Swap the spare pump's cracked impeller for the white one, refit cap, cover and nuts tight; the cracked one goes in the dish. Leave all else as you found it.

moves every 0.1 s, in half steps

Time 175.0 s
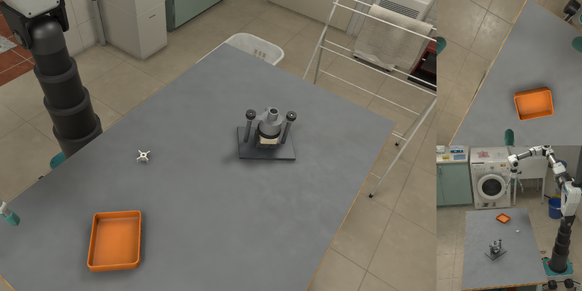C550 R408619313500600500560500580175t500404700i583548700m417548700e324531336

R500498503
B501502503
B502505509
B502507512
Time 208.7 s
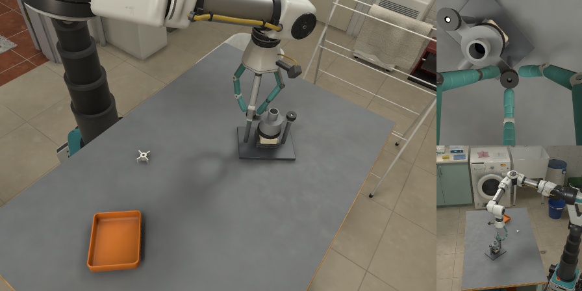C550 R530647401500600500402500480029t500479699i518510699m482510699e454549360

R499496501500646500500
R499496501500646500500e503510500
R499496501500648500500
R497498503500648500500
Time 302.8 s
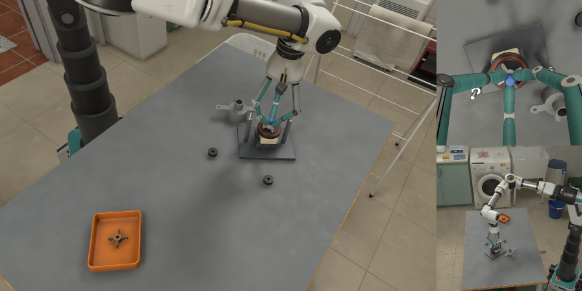C550 R544653401500600500429500571010t500490699i509506699m489507699e466550366

hold
Rt500505498i491496497m510497497
hold
hold
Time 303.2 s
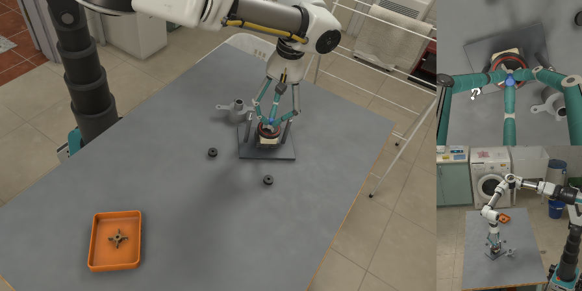C550 R544653401500600500429500571010t500490699i509506699m489507699e466550367

hold
R497498500
hold
hold
hold
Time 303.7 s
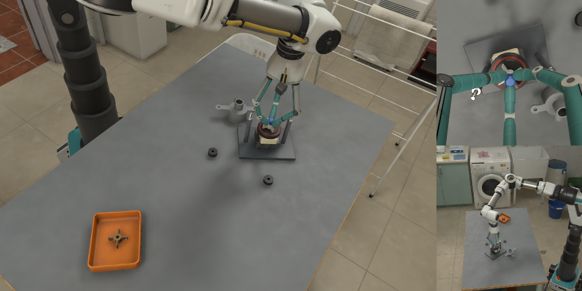C550 R544653401500600500429500571010t500490699i510506699m489507699e466550367

Rt500502499i495498498m505498498
Rt500499500i499500500m500500501
Ri501500500m499500500
Rt500498500i501501500m499501500
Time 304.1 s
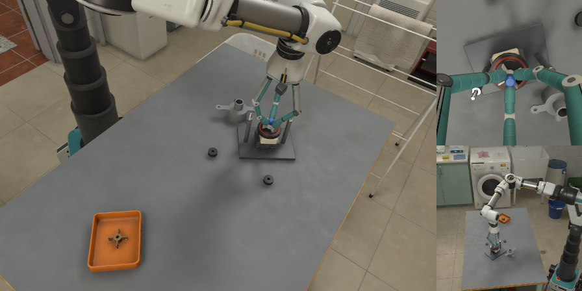C550 R544653401500600500429500571013t500489699i511507700m487508700e466550367

Rt500498500i502501500m498501499
Rt500497500i502502500m498502500
Rt500493500i507504500m494503500
Ri507504500m496502500
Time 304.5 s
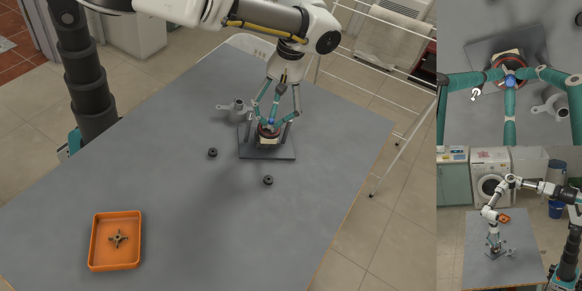C550 R544653401500600500429500571019t500485699i513508699m485510699e466550367

Rt500495500i507503500m498500500
Ri502500500
R496492504i499499500
R496486504
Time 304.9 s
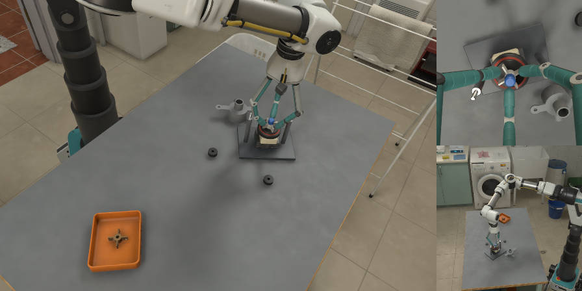C550 R544653401500600500429500571027t500480699i518510699m483510699e466550367

R494478505e492508494
R496472504e492510494
R496474504
hold
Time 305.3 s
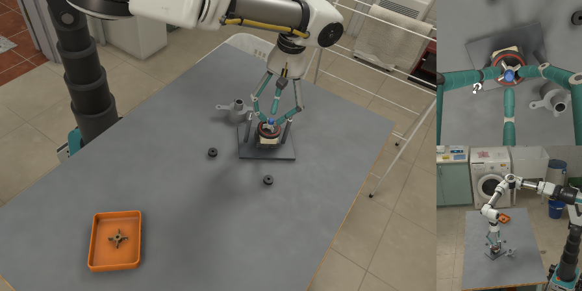C550 R543650401500600500429500571027t500480699i517510699m483510699e465551366

hold
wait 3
Rt500502500i498499500m502499500
Rt500504500i496498500m504498500
Ri496498500
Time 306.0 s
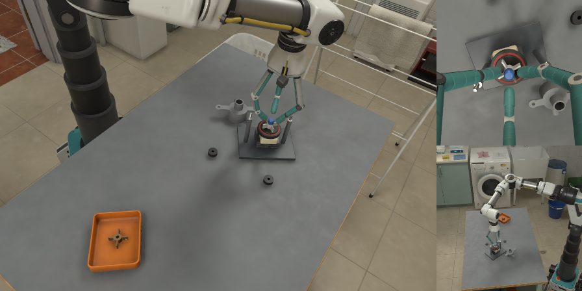C550 R543649401500600500429500571023t500482699i516509699m485509699e465551366

Rt500504500i496497500m503498500
Rt500504500i496497500m503498500
Rt500504500i496497500m503498500
Rt500504500i496498500m503498500
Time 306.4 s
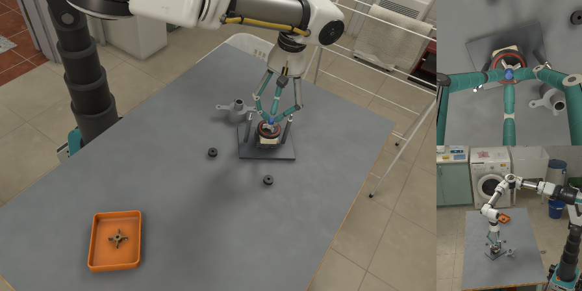C550 R543649401500600500429500571012t500487699i510506699m489507699e465551366

Rt500504500i496498500m503498500
Rt500504500i496498500m503498500
Rt500504500i496498500m503498500
Rt500504500i496498500m503498500
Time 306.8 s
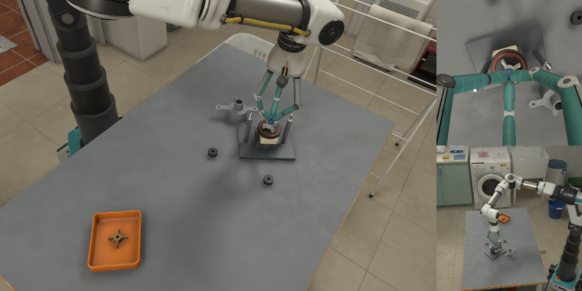C550 R543649401500600500429500571003t500492699i506503699m492504699e465551366

Rt500504500i496498500m503498500
Rt500504500m504498500
R496500501m504498500
R496504501t500502499i496497498m502499499
R496506501t500505498i492495497m506496497
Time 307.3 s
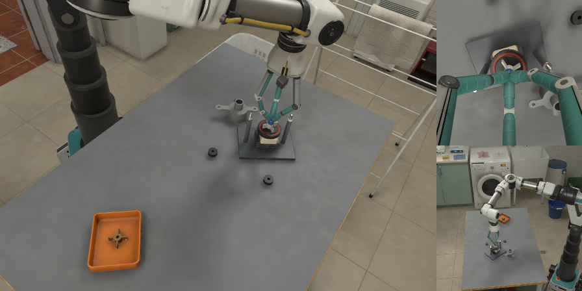C550 R543649401500600500429500571000t500494700i505503700m494504700e465551366

R496508501t500506498
Rt500508497i489493495m509495496
Rm510495496
hold
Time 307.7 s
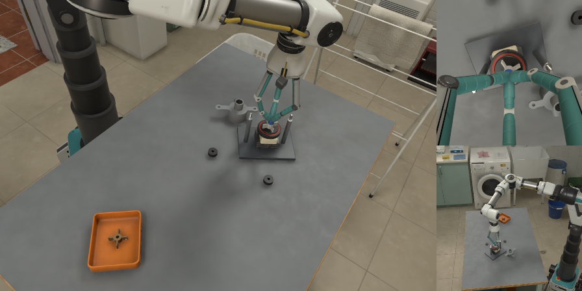C550 R543650402500600500429500571000t500495699i505503700m495503699e465551366

Rt500508497
hold
R497504500
R497508500
R497516500
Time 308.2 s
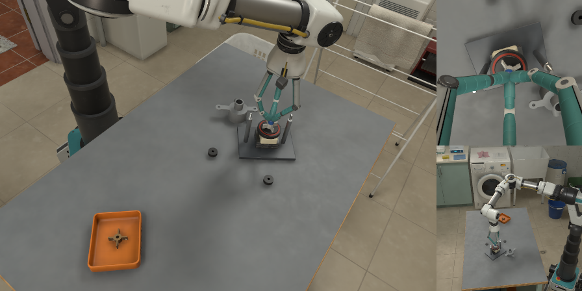C550 R543650402500600500429500571000t500495699i505504700m495504699e466551366

R497522500
R497530500
R497534500
R497540500
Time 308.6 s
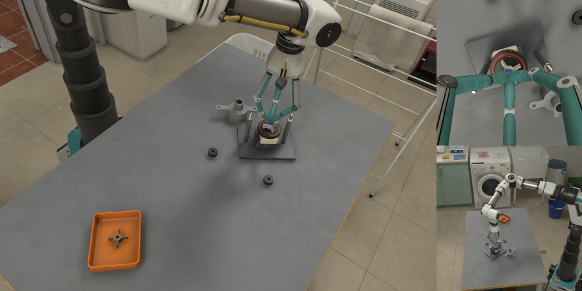C550 R543650402501600500429500571000t500495699i506503699m495503699e466550366

R497542500
hold
R499536499
R499526499
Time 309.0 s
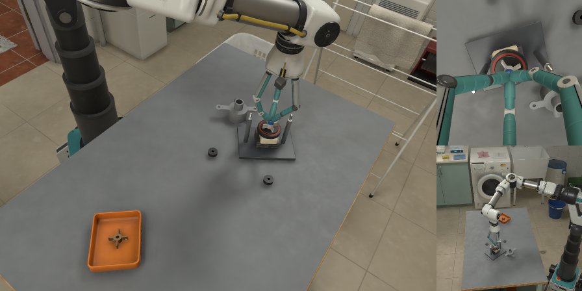C550 R543651402501600500429501571000t500494699i506503699m495503698e467550367

R499516499
R497508500
R497504500
R497502500
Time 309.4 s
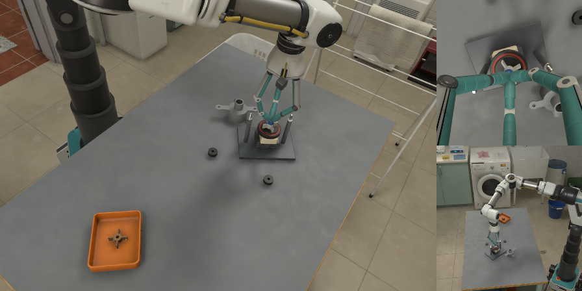C550 R543650402500600500429500571000t500495699i506503700m495504699e466550366

hold
hold
hold
R496494501t500505498i490494496m506495497
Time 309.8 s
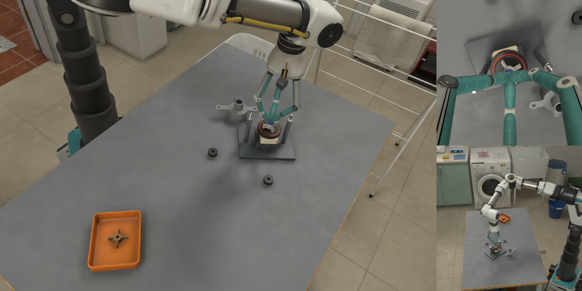C550 R544650402500600500429500571000t500495699i505504700m495504699e466550366

R496484501499502499500t500495499i500500498m497500499
R491470508499506499500t500484501i512506500m487506501
R483460520500514500500t500481501i516509500m484509501
R467472544500532500500t500486501m487508501
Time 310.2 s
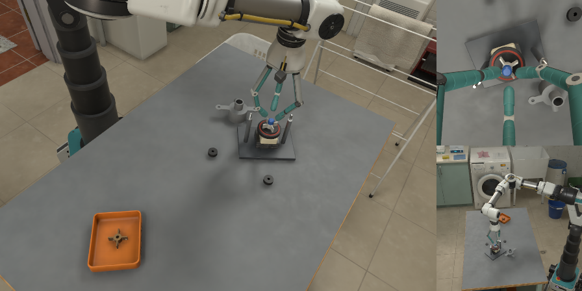C550 R543646403500600500433500574029t500478700i517510699m482510700e464551365

R450492564500550500500i507504500
R437514582500562500500
R432526589500568500500e506502503
R434532588500570500500e512496508
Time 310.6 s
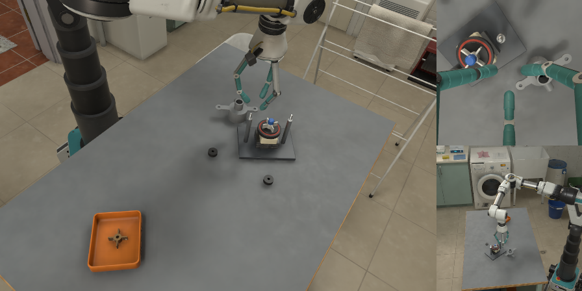C550 R533648415500600500460501592036t500475700i521512699m479512699e464551365

R441534581500570500500
R450532567501564501500
R461526552503554500500
R473516533503536500500
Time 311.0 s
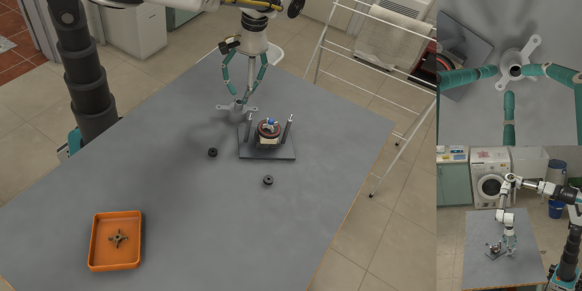C550 R526654426500600500494500600036t500475700i521512699m479512699e467548367

hold
hold
R497498503500502500500
hold
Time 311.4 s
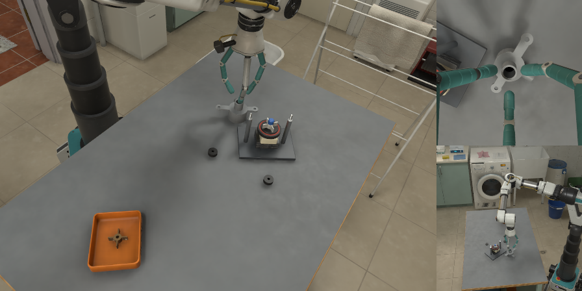C550 R525655427500600500499500600036t500475700i521512699m479512699e468548368

hold
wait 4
R500496503
hold
hold
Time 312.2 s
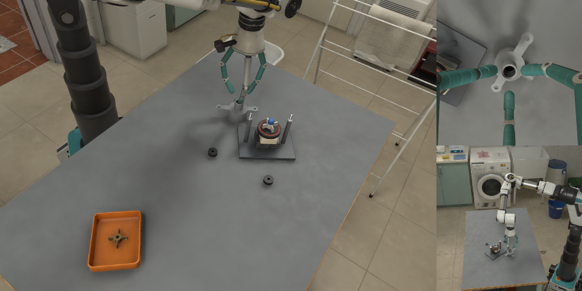C550 R525654427500600500499500600036t500475700i521512699m479512699e468547368

hold
hold
R496520501500502500500
R496540501
R497552500500504500500
